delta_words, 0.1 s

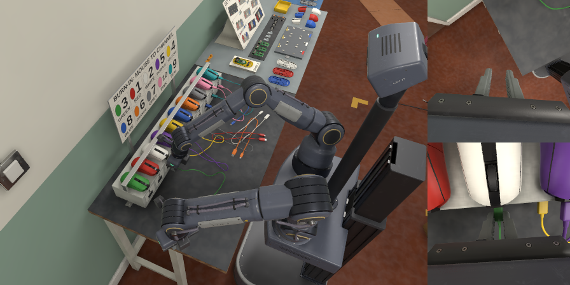R -141 1143 755, -20 97 9, 39 -1 92, 15. L -87 950 353, -4 100 7, 85 0 52, 25. Base. Camera 1187, 2 79 61, 100 -2 0

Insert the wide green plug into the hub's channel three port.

R left 7 away 4 tipaway 0 close 15 L right 0 tipaway 0 B500500500
